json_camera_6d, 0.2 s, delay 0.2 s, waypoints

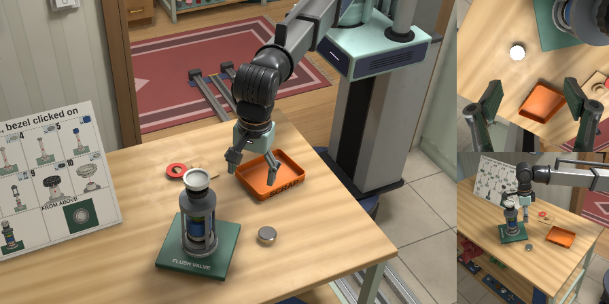R 49 46 1185, -1 75 66, -91 -27 30, 76. Camera 1021, 1 -75 -66
{"arm": {"position": [0.049, 0.046, 1.185], "rotation": [-0.404, 0.599, -0.691, -0.915, -0.274, 0.296], "gripper": 0.076}}

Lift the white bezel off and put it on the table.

{"arm": {"position": [0.008, 0.015, 1.147], "rotation": [-0.436, 0.589, -0.681, -0.900, -0.295, 0.320], "gripper": 0.076}}
